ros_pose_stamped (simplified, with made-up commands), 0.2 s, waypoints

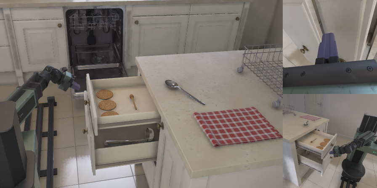R 492 -355 334, -1 -82 -58, -1 -58 82, 0. Base. Camera -1035 -296 1274, 80 -24 -55, -25 -97 5
pose: {position: {x: 0.4919, y: -0.3547, z: 0.3343}, orientation: {x: 0.887, y: -0.009, z: -0.003, w: 0.461}}
gripper: {position: 0.0000}
base: {forward: 0.0000, left: 0.0000, turn_left: 0.000}

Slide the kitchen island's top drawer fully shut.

pose: {position: {x: 0.4919, y: -0.3547, z: 0.3213}, orientation: {x: 0.887, y: -0.009, z: -0.003, w: 0.462}}
